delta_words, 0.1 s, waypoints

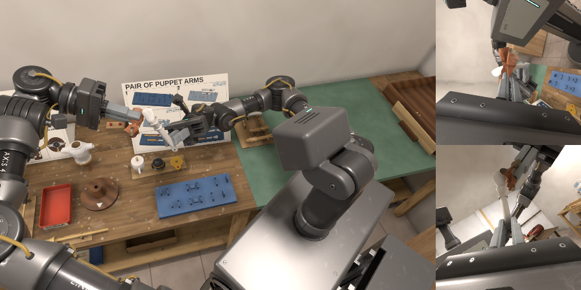R -86 589 456, -33 -48 -82, -89 44 10, 13. L -165 510 459, 95 32 -5, -32 95 -2, 2. Base. Camera 1047, 4 80 60, 100 -5 0

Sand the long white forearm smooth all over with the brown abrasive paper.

R left 1 close 13 L right 8 down 2 tipaway 1 close 2 B500500500
